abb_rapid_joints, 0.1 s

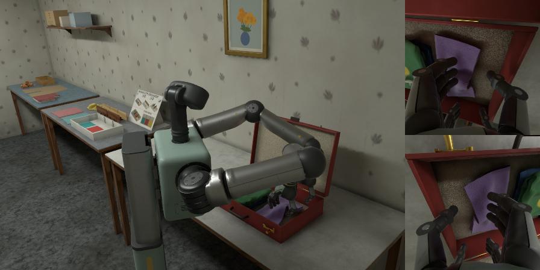R joints 107 17 -112 103 -56 17 61, 474 22 99, -8 24 -97, -46 85 25, 56, tips 0 -38 145, 23 36 147, 0 36 147, -23 36 147. L joints 112 -5 -138 66 -67 43 -87, 594 89 100, -15 19 -97, 45 -86 -24, 55, tips 0 37 145, 23 -36 146, 0 -36 147, -23 -36 147. Torso joints 688. Base. Camera -62 -1134 949, 16 92 -36, 98 -20 -6
T_ROB_R: MoveAbsJ [106.9,16.6,-112.4,103.0,-55.7,17.2,60.5], vmax, fine, tool0;
T_ROB_R: g_MoveTo 55.7;
T_ROB_R: Set_thumb [0.0,-37.7,144.8];
T_ROB_R: Set_index [23.0,35.8,146.8];
T_ROB_R: Set_middle [0.0,35.7,146.6];
T_ROB_R: Set_ring [-23.0,35.5,146.9];
T_ROB_L: MoveAbsJ [111.7,-5.1,-138.4,66.0,-67.2,42.9,-87.3], vmax, fine, tool0;
T_ROB_L: g_MoveTo 55.2;
T_ROB_L: Set_thumb [0.0,36.9,145.0];
T_ROB_L: Set_index [23.0,-36.3,146.4];
T_ROB_L: Set_middle [0.0,-36.0,146.6];
T_ROB_L: Set_ring [-23.0,-36.0,146.6];
Set_torso [687.6];
Set_base [0.0,0.0,0.0];

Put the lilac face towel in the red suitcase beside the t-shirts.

T_ROB_R: MoveAbsJ [105.5,14.7,-113.2,102.3,-55.4,15.2,61.0], vmax, fine, tool0;
T_ROB_R: g_MoveTo 51.5;
T_ROB_R: Set_thumb [0.0,-35.1,144.3];
T_ROB_R: Set_index [23.0,33.9,146.3];
T_ROB_R: Set_middle [0.0,33.6,146.3];
T_ROB_R: Set_ring [-23.0,33.7,146.4];
T_ROB_L: MoveAbsJ [109.0,-2.6,-135.7,66.0,-68.1,39.2,-88.6], vmax, fine, tool0;
T_ROB_L: g_MoveTo 51.0;
T_ROB_L: Set_thumb [0.0,34.6,144.5];
T_ROB_L: Set_index [23.0,-34.2,146.4];
T_ROB_L: Set_middle [0.0,-33.9,146.6];
T_ROB_L: Set_ring [-23.0,-33.9,146.5];
Set_base [0.3,-0.1,0.0];
